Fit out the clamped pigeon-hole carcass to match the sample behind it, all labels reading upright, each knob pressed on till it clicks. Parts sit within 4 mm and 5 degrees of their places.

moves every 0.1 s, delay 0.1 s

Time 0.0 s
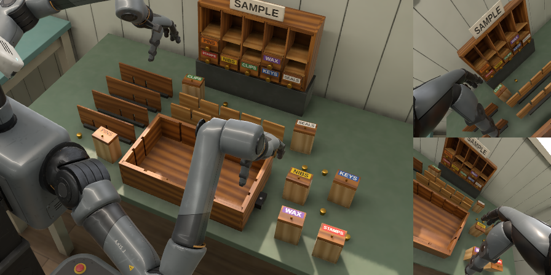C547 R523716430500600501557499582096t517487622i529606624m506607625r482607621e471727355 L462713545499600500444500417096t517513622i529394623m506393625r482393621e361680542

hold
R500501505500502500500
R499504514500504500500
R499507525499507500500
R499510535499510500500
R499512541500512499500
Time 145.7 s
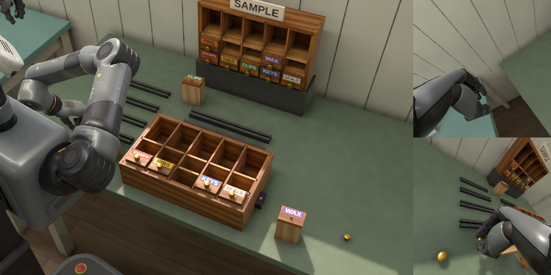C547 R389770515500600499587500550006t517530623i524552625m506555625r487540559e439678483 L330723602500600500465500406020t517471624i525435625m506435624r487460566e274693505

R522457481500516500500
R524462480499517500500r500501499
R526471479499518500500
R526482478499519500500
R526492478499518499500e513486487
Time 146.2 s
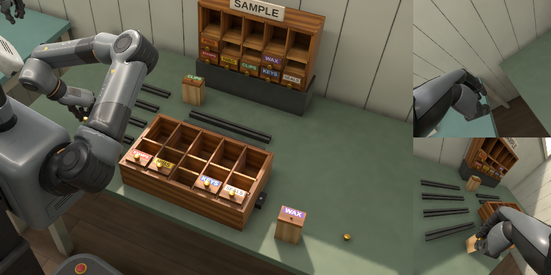C547 R400752506500600499597500524006t517530623i524552625m506555625r487542557e452667475 L330723602500600500465500406020t517471624i525435625m506435624r487460566e274693505

R526499479499518499500e511486487
R520505483500515499500
R511515490500509500500
R505516497
R502509499499501499500
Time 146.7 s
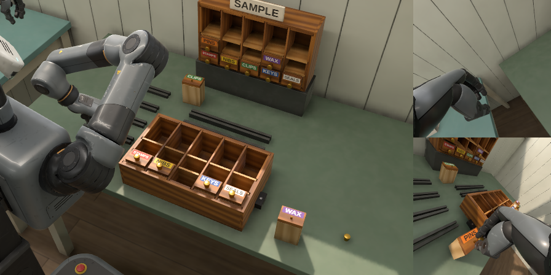C547 R412754497500600500600500496006t517530623i524551625m506555625r487542557e458664470 L330723602500600500465500406020t517471624i525435625m506435624r487460566e274693505

R501502500499500499500
hold
hold
R502502500500499500500
R504505501
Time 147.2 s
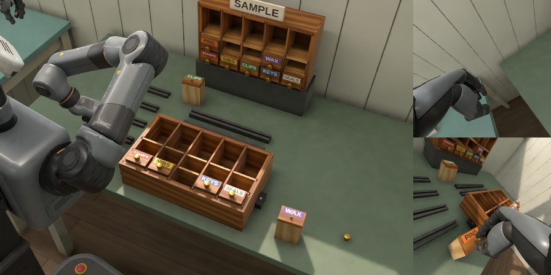C547 R412755497501600499600499496006t517530623i524551625m506555625r487542557e458665471 L330723602500600500465500406020t517471624i525435625m506435624r487460566e274693505

R503507500500499500500
R501508500
R500508500
R500508500
R500508499
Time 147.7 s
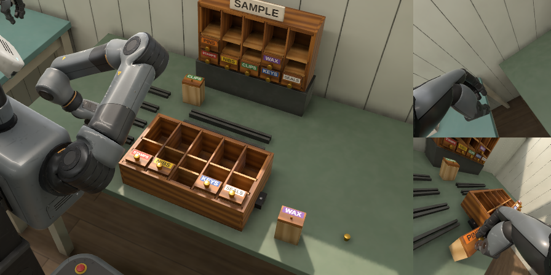C547 R413758497501600499600499497006t517530623i524551625m506555625r487542557e458667472 L330723602500600500465500406020t517471624i525435625m506435624r487460566e274693505

R500510499
hold
hold
hold
hold
R500498499
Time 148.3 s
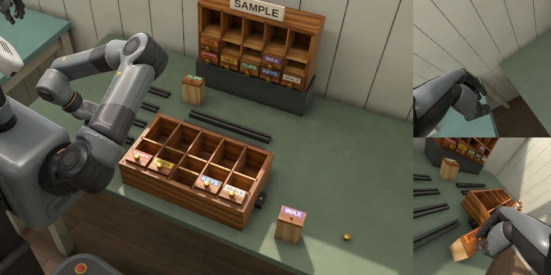C547 R413759497501600499600499497006t517530623i524551625m506555624r487542557e458667472 L330723602500600500465500406020t517471624i525435625m506435624r487460566e274693505

R502485499
R509469497500499500500
R516456494
R522453490500498501500
R526454489500498500500e521471459
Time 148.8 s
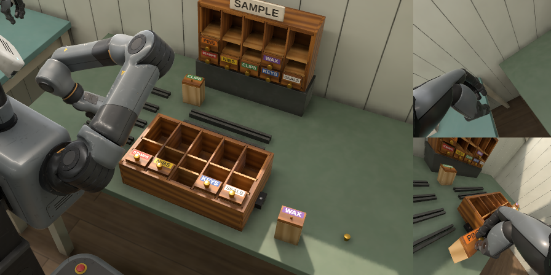C547 R417747496501600499600499498006t517530623i524551625m506555625r487542557e463661466 L330723602500600500465500406020t517471624i525435625m506435624r487460566e274693505

R528456489500498500500e516469454
R529459489500498500500e518478452
R536468487500497500500e525492451
R543479484500496499500e528501450
R545493483500496499500e527508452
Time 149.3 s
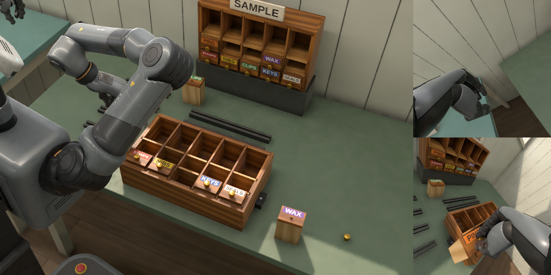C547 R433725490500600500600500503006t517530623i524551625m506555625r487542557e475650440 L330723602500600500465500406020t517471624i525435625m506435624r487460566e274693505

R541505485500497499500e522512459
R525514491
R508518497
R500513501
hold
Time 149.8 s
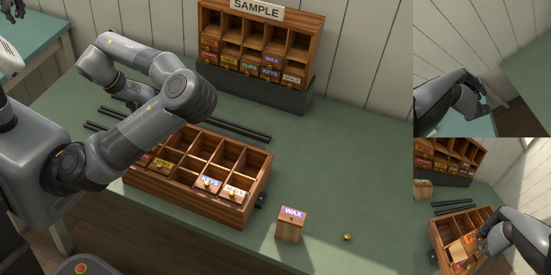C547 R449728484501600500600499508006t517530623i524551625m506555625r487542557e485655424 L331722602500600500465500406020t517471624i525435625m506435624r487460566e274693505

R500500500500500500500
hold
hold
hold
hold
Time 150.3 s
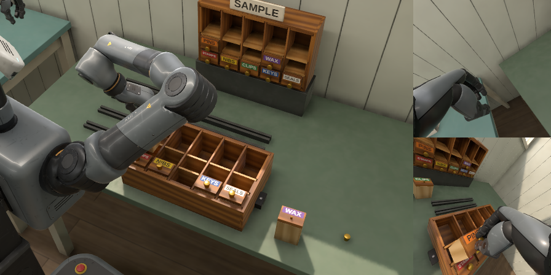C547 R449729484501600500600499508006t517530623i524551625m506555625r487542557e485655425 L330723602500600500465500406020t517471624i525435625m506435624r487460566e274693505

R498506501500500498500
R498512501501499496500
R498513501
R499510500
R500509500
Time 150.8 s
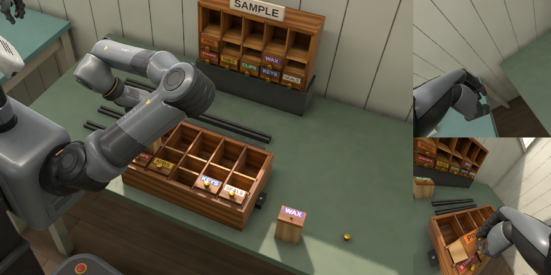C547 R448733485504600501600496509006t517530623i524551625m506555625r487542557e485655429 L330723602500600500465500406020t517471624i525435625m506435624r487460566e274693505

R500508499
R500505500
hold
R500500500
hold
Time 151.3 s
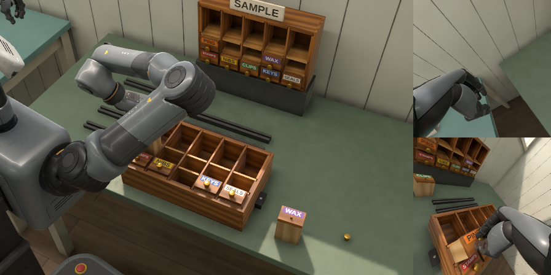C547 R448737485504600501600496509006t517530623i524551625m506555625r487542557e485656431 L330723602500600500465500406020t517471624i525435625m506435624r487460566e274693505

R500501499
R500507500
R501514500
R501520500
R501524499
R500527499e499507516
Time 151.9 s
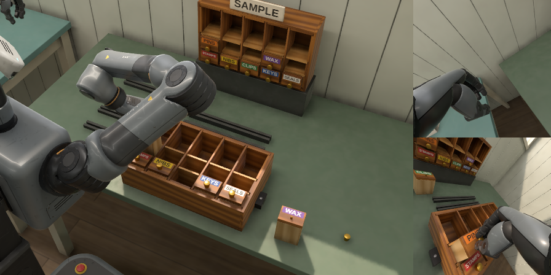C547 R448741485504600501600496509006t517530623i524551625m506555625r487542557e485658434 L330723602500600500465500406020t517471624i525435625m506435624r487460566e274693505

R500527499501500500500
R500522500
R500518500t503525491i499487494m500487493r500501500
R500512500t501509498i500496498m500495498r500501500
R501507499t500499500i500501500m500501500r500499500
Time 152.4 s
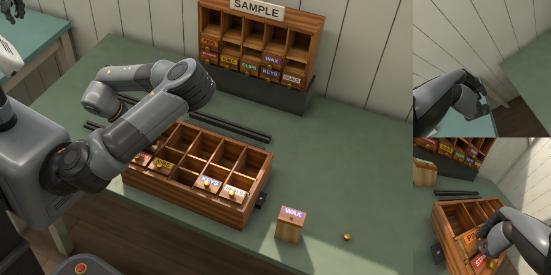C547 R448755485504600502600496509006t517530623i524551625m506555625r486542557e485663442 L330723602500600500465500406020t517471624i525435625m506435624r487460566e274693505

R500503499t500499500i500501500r500499500
Rt500499500i500501500m500502500
Rt500499500i500502500m500502500
Rt500496500i501507500m500507500r500500502
Rt500493499i501515499m500512499r500499505
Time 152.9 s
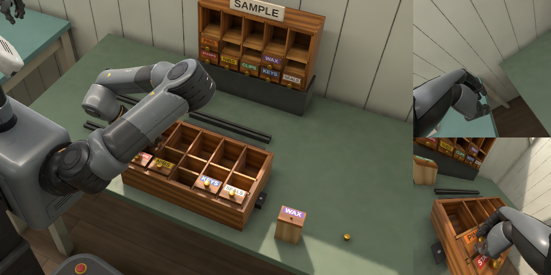C547 R448757485504600502600496509012t517527624i524554625m506558625r487542557e485664443 L330723602500600500465500406020t517471624i525435625m506435624r487460566e274693505

Rt500493500i501515500m500509500r500500506
R500500500t500494500i501508500m500504500r500499506
Rt500499500r500499505
Rr500499504
hold
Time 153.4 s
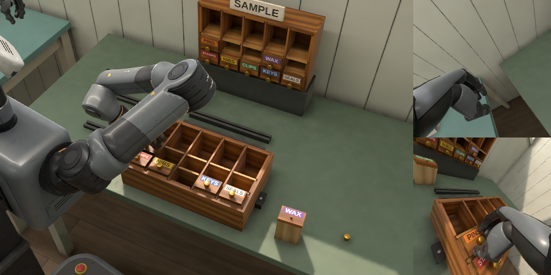C547 R448757485504600502600496509031t517521623i525568625m506568625r487541564e485664443 L330723602500600500465500406020t517471624i525435625m506435624r487460566e274693505

R500494500t500501501 L501502497500502500500t500505500i500496500m500495500
R501484500t500502501 L504505492500506500500
R509477494500499500500t500503500 L507508486500510500500m500496500
R524477484499497500500t500504500 L509512481500515500500
R537481477499495500500t500504500 L512514477500518500500
